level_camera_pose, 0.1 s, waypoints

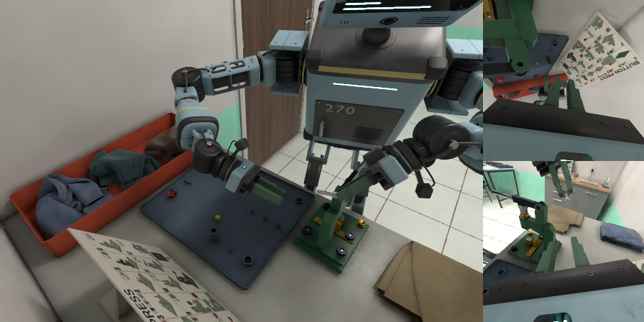R 67 490 450, 85 31 -42, -30 -38 -88, 30. L 200 436 400, -78 62 -9, -31 -51 -80, 14. Base. Camera 701, -3 64 77, 100 5 0
R517623362585531458470462412030 L550609350422562491469449420014 B500500500

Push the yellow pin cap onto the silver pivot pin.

R506634368569559458465476409030 L550609350422562491469449420000
